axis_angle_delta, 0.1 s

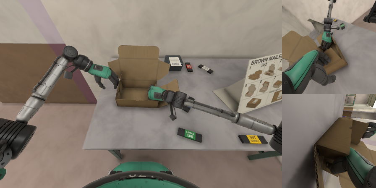R 544 -83 806, 81 -9 -57, 5 99 -9, 0, tips 13 42 122, 16 54 126, 4 52 126, -12 49 121, -27 49 109. L 506 172 898, 1 -10 -100, -2 99 -10, 46, tips 15 -16 125, 21 -78 126, 4 -76 125, -13 -78 121, -27 -80 109. Base. Head 0 46. Camera 119 1 1318, 63 0 -78, 0 -100 0

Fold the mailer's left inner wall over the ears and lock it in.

right position: 0.4 -0.5 -0.9; rotation: -0.27 -0.91 -0.31 1.0; thumb: 0.5 2.3 -1.1; index: 0.3 -1.8 -0.7; middle: 0.0 -0.8 -0.4; ring: 0.0 -0.4 -0.2; little: 0.0 0.0 0.0
left position: 0.2 -0.1 -0.2; rotation: -0.53 0.84 -0.10 0.1; gripper: 4.7; thumb: 0.0 0.0 0.0; middle: 0.0 -0.1 0.0; ring: 0.0 0.0 0.0; little: 0.0 0.1 0.0
base: 0.0 0.0 0.0
